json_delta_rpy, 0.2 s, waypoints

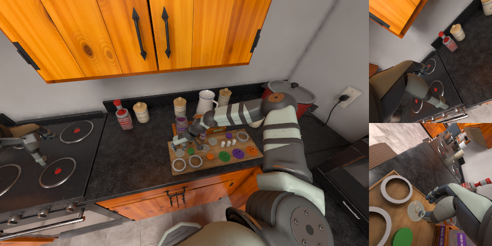R 475 -171 62, 1 0 -100, 42 91 0, 30, tips 13 18 105, 20 60 106, 5 60 105, -9 34 56. L 472 231 350, 0 0 -100, -100 0 0, 81, tips 13 10 103, 18 -89 104, 3 -89 105, -11 -90 102. Base. Camera 126 -35 669, 62 -29 -73, -43 -90 0

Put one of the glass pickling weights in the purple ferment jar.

{"right": {"position": {"x": 1.4, "y": -1.5, "z": -16.6}, "grip": 0.24, "thumb": {"thumb_x": 0.0, "thumb_y": 6.0, "thumb_z": 0.0}, "index": {"index_x": 0.0, "index_y": -6.0, "index_z": 0.0}, "middle": {"middle_x": 0.0, "middle_y": -5.0, "middle_z": 0.0}, "ring": {"ring_x": 0.0, "ring_y": 0.7, "ring_z": 0.0}}, "left": {"position": {"x": 0.1, "y": 0.0, "z": 0.0}, "rotation": {"roll": 0.0, "pitch": -0.1, "yaw": 0.0}}, "base": {"forward": -0.1, "left": 0.0, "turn_left": 0.0}}
